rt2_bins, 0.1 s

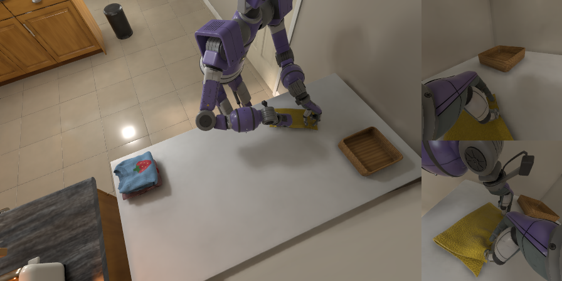R 380 -94 835, -15 18 -97, 69 72 3, 11, tips 16 29 123, 16 65 124, 6 43 73, -10 40 65. L 506 2 831, 25 -34 -91, -84 -54 -3, 9, tips 15 -30 123, 16 -65 124, 6 -43 73, -10 -40 65. Base. Camera 565 -756 1833, -37 30 -88, 75 66 -9

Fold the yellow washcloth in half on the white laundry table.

0 128 128 127 128 126 129 208 128 128 128 128 128 128 128 128 128 128 128 128 128 128 127 128 128 128 208 128 128 128 128 128 128 128 128 128 128 128 128 128 128 128
